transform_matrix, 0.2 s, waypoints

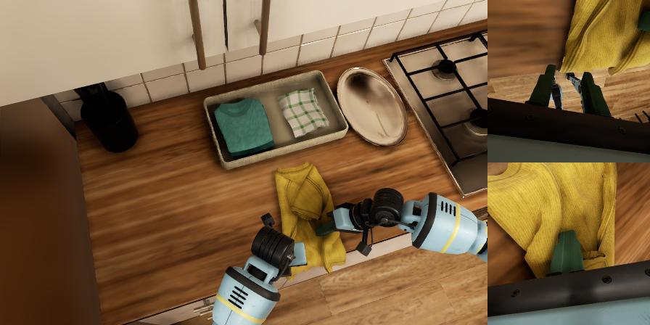R 640 37 927, 11 60 -79, 14 78 61, 0. L 582 155 952, -6 -25 -97, -21 -94 26, 36. Base. Camera 448 320 1944, 40 -13 -91, -29 -96 1
right matrix: -0.984 0.145 0.105 0.640 0.179 0.777 0.603 0.037 0.005 0.612 -0.791 0.927; gripper: 0.000
left matrix: 0.975 -0.215 -0.063 0.582 -0.224 -0.942 -0.251 0.155 -0.005 0.259 -0.966 0.952; gripper: 0.036
base: 0.000 0.000 0.000

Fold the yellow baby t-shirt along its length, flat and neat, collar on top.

right matrix: -0.984 0.145 0.104 0.640 0.179 0.778 0.602 0.037 0.006 0.611 -0.792 0.926
left matrix: 0.971 -0.229 -0.068 0.582 -0.239 -0.943 -0.230 0.153 -0.011 0.240 -0.971 0.942; gripper: 0.034
